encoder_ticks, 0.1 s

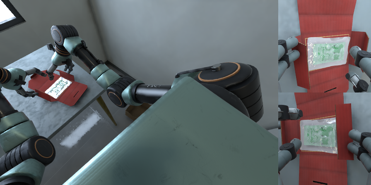R joints 45 -15 70 16 -95 84, 670 -6 856, 25 49 -83, 38 -84 -38, 75, tips 0 -46 146, 12 46 147, -12 46 147. L joints 46 -9 72 8 -100 121, 681 100 855, 29 -28 -91, 32 -87 37, 82, tips 0 50 146, 12 -50 147, -12 -49 146. Torso joints 591. Base. Camera 104 -45 1336, 37 -34 -87, -68 -74 0
2564,1881,2840,2234,969,3005,75,0,-46,146,12,46,147,-12,46,147,2576,1942,2872,2144,910,3422,82,0,50,146,12,-50,147,-12,-49,146,591,0,0,2048

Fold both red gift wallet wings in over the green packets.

2578,1875,2826,2251,958,3028,74,0,-46,145,12,45,146,-12,43,147,2592,1927,2855,2132,913,3429,81,0,50,146,12,-49,147,-12,-46,147,591,0,0,2048
